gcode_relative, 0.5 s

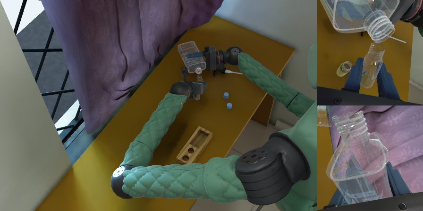R 857 -105 193, 52 85 -3, 14 -5 99, 49. L 745 -85 148, 25 -76 -61, -81 -51 30, 24. Base. Camera -254 763 1860, 49 -30 -82, -58 -81 -5

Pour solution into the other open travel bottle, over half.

T1 G91 G1 X-0.4 Y0.1 Z0.1 A-0.1 B-0.2 C0.0 S39.1
T2 G91 G1 X0.4 Y0.2 Z0.0 A0.0 B0.2 C0.0 S0.0
